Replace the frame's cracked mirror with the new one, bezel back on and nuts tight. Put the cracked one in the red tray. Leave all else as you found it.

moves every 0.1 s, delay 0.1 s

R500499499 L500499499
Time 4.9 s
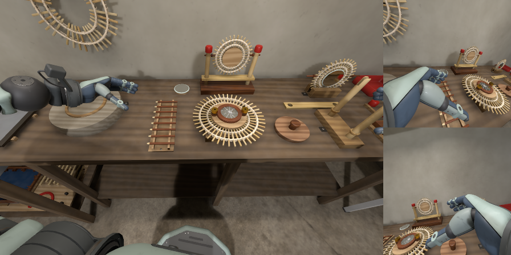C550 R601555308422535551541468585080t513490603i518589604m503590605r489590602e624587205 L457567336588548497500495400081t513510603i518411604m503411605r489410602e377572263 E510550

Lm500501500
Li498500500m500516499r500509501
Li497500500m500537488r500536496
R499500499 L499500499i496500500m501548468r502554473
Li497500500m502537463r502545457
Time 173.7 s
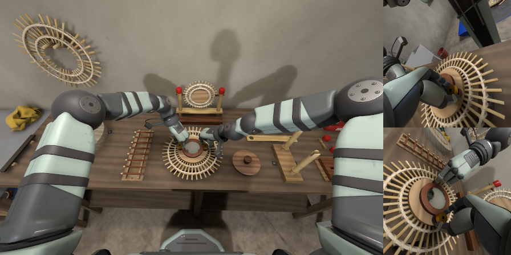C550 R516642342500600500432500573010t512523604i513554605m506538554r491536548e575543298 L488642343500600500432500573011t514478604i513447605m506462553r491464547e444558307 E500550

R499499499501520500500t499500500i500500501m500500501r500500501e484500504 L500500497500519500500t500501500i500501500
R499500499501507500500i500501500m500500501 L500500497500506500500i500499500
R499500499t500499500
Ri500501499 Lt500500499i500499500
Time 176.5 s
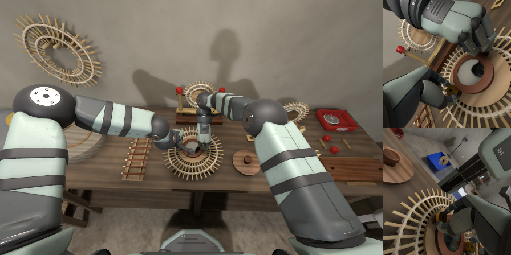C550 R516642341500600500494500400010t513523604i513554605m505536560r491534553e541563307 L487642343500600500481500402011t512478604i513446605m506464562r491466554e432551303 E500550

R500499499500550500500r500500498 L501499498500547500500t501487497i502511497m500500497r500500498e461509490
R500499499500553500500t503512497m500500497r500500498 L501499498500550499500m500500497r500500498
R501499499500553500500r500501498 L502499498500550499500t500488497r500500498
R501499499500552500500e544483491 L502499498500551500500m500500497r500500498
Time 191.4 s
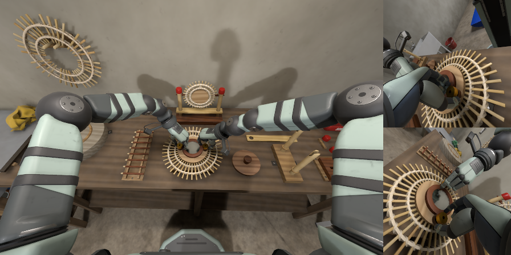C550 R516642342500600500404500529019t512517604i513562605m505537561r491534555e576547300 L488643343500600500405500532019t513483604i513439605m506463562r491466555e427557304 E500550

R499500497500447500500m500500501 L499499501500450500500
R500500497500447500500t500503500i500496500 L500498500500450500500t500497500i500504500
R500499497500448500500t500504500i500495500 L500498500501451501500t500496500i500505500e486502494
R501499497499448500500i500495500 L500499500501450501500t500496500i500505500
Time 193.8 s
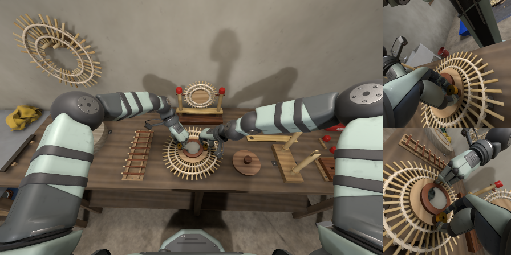C550 R516642342500600500438500578010t512523604i514554605m505538553r491535547e575544298 L488642343500600501437499578011t513478604i513446605m506462554r491464548e449559307 E500550

R499500499500519500500t499500500i500499500r500499500 L500500497500519500500t500500501i500499500m500500501r500501500
Rt499499500i500501500r500499500 L500500497t500501500
R499500499500501499500 Li500498500
Rt500499500i500501500 Lt500500499
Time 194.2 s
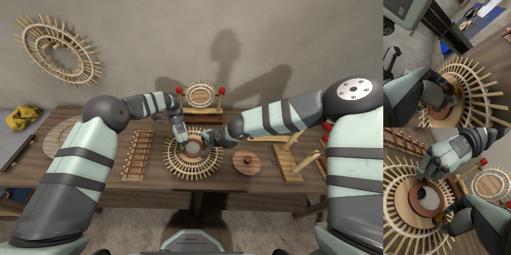C550 R516642342500600500460500592012t511521604i513555606m505538552r491535547e572544299 L488642343500600501459500591014t513480605i513446605m506463554r491465548e454560307 E500550

Rt500498500i500501500 Lt500500499i500498500
Rt500495500i500505500m500500501r500500501 Lt500503500i500496500
Rt501495500i500505500m500499504r500499504
Rt501497500m500498506r500499506 Lt499503500
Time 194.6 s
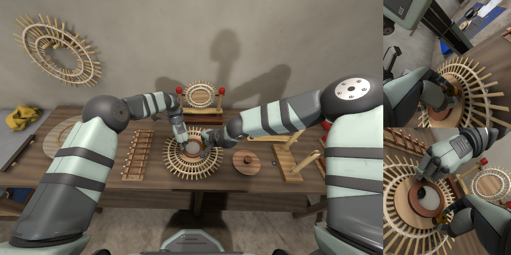C550 R516642342500600500460500592015t511519604i513557606m505538553r491535547e571543300 L488642343500600500459500591017t514482604i513443605m506462554r491465548e454560307 E500550

R499499499500498500500t501500500m500499506r500499506 L499499499500498500500t499500500i500498500m500500502r500500502
R499499498500481500500m500500505r500500504 L499499499500482500500i500498500m500501504r500501505
R500499498500461500500i499501500m500500504r500500503 L500499499500463500500m499501506
R500499499500450500500 L499499500500453500500r500501505
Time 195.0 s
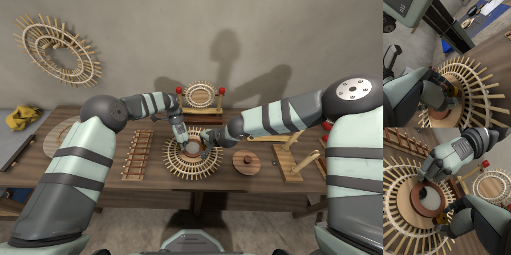C550 R516642342501600500451501587019t512517604i513561606m505537559r491534554e573544299 L488642343500600500450500587020t513484604i513440605m506463556r491465550e452560307 E500550

R500499499500448501500 L499499500500451500500e447498494
R499499499500448501500 L499499500500451501500
R499500499500447500500 L499499500500451501500m500500501
R499500498500447500500 L499498500501451500500r500500501
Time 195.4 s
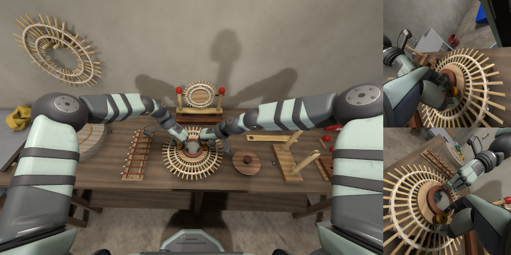C550 R516642342500600500405500532019t512517604i512562606m505536562r491534555e578547299 L488642343500600500406500534019t513483604i513439605m505464561r491466554e430557305 E500550

R500500497500448500500 L499499500501451500500m500500501e468504489
R500499497500448500500 L500499500501451500500m500500501
R500499497500448500500 L500499500500451500500
R500500497499448499500 L500499501500450500500
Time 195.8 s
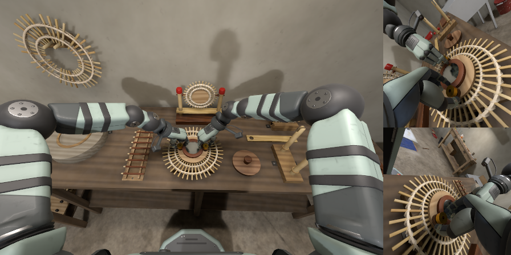C550 R516642342500600501410500457019t512517604i512562606m505536562r491534555e566552304 L488643343500600500407500464019t513483604i513439605m505464561r491466555e416558300 E500550

R501499498499448499500 L499499500500450501500e515498506
R501499498500448500500 L500499500501451501500
R501499498500451500500 L500499500501453501500
R501499498500468500500 L501498500501469500500
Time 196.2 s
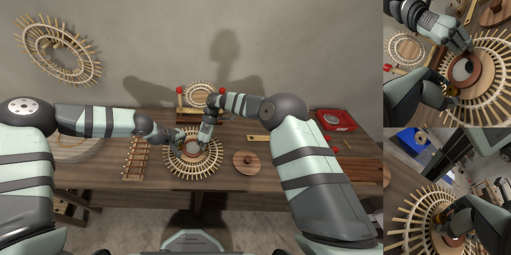C550 R516642341500600500464500407019t512517604i512562606m505536562r491534555e548560307 L488642343500600499454499411019t513483604i513439605m505464562r491466555e422556302 E500550

R501499497500487500500 L501498500501487500500
R501499498
R500499498500500499500
hold
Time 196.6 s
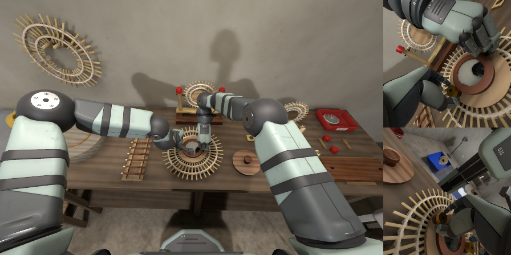C550 R516642341500600500493500400019t512517604i512562606m505536562r491534555e541562307 L487642344500600500480500402019t513483604i513439605m505464562r491466555e429554304 E500550

hold
hold
L501500498
R501500498 L502500499
hold
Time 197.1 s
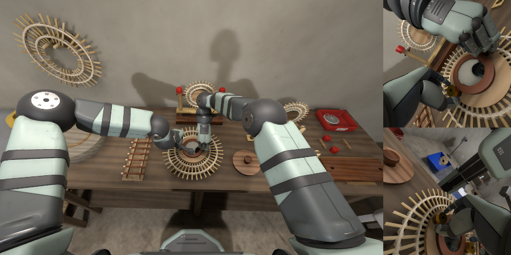C550 R516642341501600500493500400019t512517604i512562606m505536562r491534555e541562307 L488642343500600500480500402019t513483604i513439605m505464562r491466555e430554304 E500550

R501499498
R501499498
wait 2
L499499499
Rt500503500i500496500 Lt500497500i500501500
